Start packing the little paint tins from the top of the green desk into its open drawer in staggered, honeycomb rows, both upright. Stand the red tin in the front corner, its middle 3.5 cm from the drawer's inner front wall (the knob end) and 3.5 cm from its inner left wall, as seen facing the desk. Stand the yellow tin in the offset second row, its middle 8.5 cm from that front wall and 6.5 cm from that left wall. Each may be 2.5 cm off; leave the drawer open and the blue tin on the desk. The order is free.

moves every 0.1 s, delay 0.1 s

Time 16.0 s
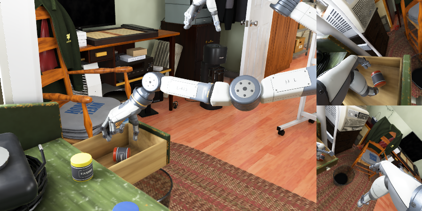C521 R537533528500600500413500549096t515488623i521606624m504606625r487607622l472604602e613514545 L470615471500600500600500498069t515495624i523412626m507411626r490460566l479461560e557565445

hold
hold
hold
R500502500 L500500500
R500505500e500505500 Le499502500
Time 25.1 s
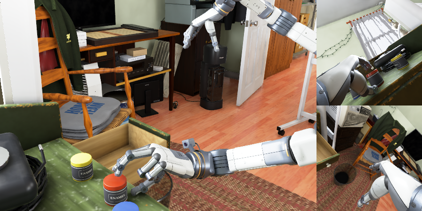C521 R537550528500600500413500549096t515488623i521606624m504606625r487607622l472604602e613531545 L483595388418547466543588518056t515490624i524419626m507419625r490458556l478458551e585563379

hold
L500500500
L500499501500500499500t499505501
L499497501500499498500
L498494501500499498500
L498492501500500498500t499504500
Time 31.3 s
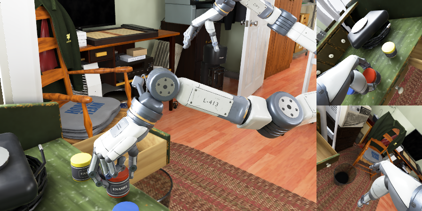C521 R537550528500600500413500549096t515488623i521606624m504606625r487607622l472604602e613531545 L479592386504600502592495538039t515481624i524427626m507428625r490460562l479461556e563562402

L508491544500506499500r500500497l500500498
L508498549500507499500
L508502551500507500500m499511497r500499497l500499498
L508503551500507500500
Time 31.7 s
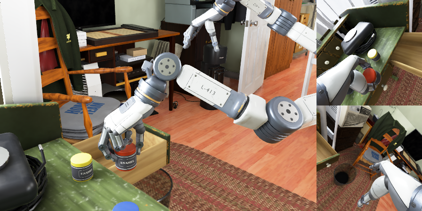C521 R537550528500600500413500549096t515488623i521606624m504606625r487607622l472604602e613531545 L481589406505600501596495529039t515481624i524427626m507428625r490460559l479461554e563565402

L508503550500506500500
L508503550501506500500r500499498l500499498e494504511
L508503549500507499500e494501513
L508502550500507499500
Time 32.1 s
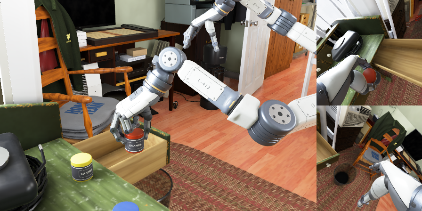C521 R537550528500600500413500549096t515488623i521606624m504606625r487607622l472604602e613531545 L484590431505600501598495518039t515482624i524427626m506428625r490459557l478459551e561568407

L508502551501507500500r499498499
L508503550501506500500
L507505550500507500500
L507507548500507500500
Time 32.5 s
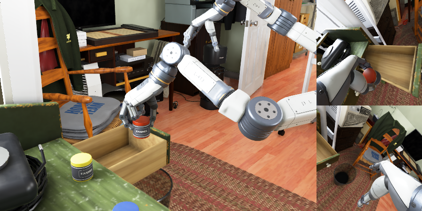C521 R537550528500600501413500549096t515488623i521606624m504606625r487607622l472604602e613531545 L487592451505600501599495510039t515482624i524427626m506428625r490457556l478459551e558570414

L506513541500506500500
L505516531500505500500
L503515519501505500500
L501512508501504500500
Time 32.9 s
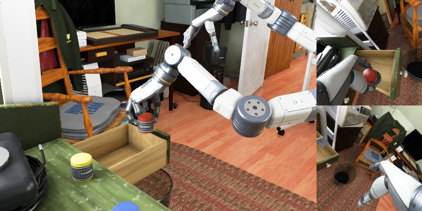C521 R537550528500600500413500549096t515488623i521606624m504606625r487607622l472604602e613531545 L489598467505600500600495500039t515482624i524427626m506428625r490457556l478459551e556573423

L500507502
hold
hold
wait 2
L498510499
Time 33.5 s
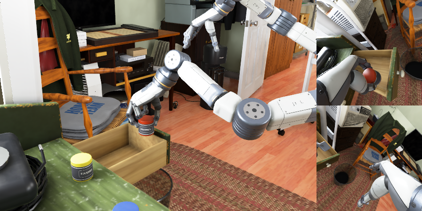C521 R537550528500600500413500549096t515488623i521606624m504606625r487607622l472604602e613531545 L489600468505600500600495498039t515482624i524427626m506428625r490457556l478459551e556574423

L497522499
L497533500
L498538500500499500500
L499537500
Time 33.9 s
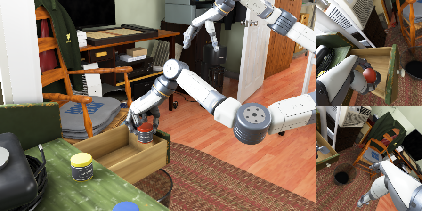C521 R537550528500600500413500549096t515488623i521606624m504606625r487607622l472604602e613531545 L488608468505600500600495498039t515482624i524427626m506428625r490457556l478459551e557578422

L500534501e503510497
L500527501
L500521500
L500515500
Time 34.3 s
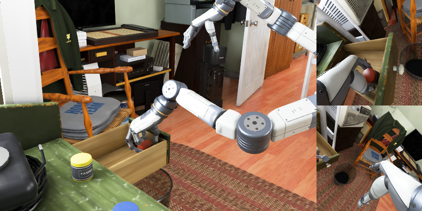C521 R537550528500600500413500549096t515488623i521606624m504606625r487607622l472604602e613531545 L487623468505600500600495499039t515482624i524427626m506428625r490457556l478459551e558583421

L500511500
hold
hold
hold
